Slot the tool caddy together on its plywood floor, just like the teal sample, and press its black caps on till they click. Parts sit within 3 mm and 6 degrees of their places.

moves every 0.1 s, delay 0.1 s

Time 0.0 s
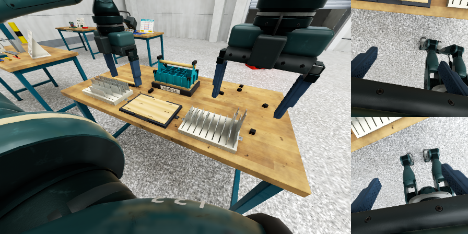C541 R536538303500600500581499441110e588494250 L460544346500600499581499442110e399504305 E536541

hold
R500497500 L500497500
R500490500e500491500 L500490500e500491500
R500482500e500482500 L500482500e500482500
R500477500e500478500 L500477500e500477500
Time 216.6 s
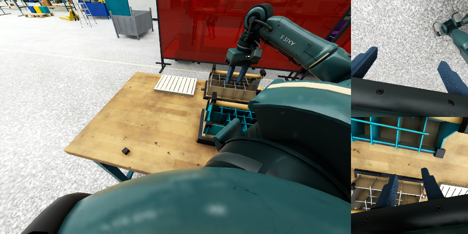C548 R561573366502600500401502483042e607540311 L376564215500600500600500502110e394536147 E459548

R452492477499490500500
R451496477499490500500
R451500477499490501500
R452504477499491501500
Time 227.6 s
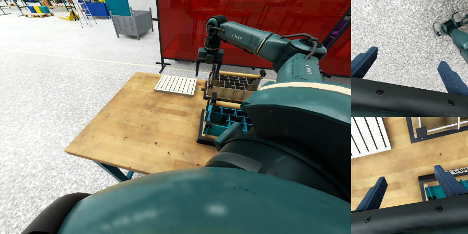C548 R540583395502600500597498476091e584536336 L376565215500600500600500502110e394537147 E459548

R463474468
R464474469e490490505
R467475472
R474480478
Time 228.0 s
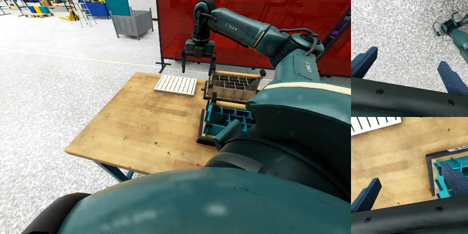C548 R524571382502600500597498476110e581532338 L376565215500600500600500502110e394537147 E459548

R482487484
R491494492
hold
R500500500500500501500
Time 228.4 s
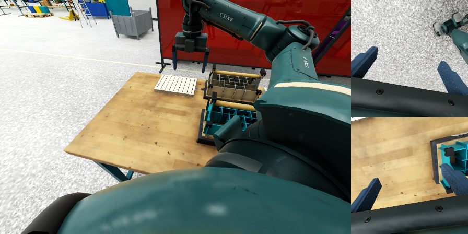C548 R516564375502600500597498476110e578530339 L376564215500600500600500502110e394537147 E459548

hold
hold
hold
hold
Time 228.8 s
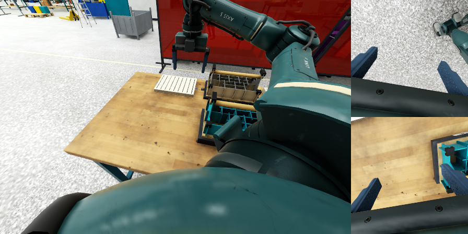C548 R516564375501600500597499476110e578530339 L376564215500600500600500502110e394537147 E459548

hold
hold
hold
hold
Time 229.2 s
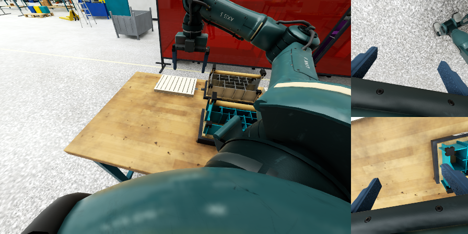C548 R516564375501600500597499476110e578530339 L376564215500600500600500502110e394537147 E459548

hold
hold
hold
hold
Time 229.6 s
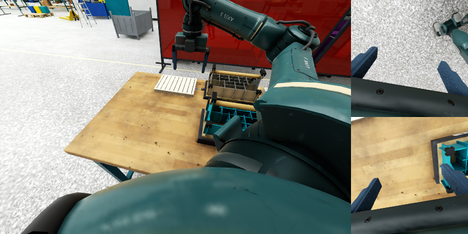C548 R516564375501600500597499476110e578530339 L376564215500600500600500502110e394537147 E459548

done
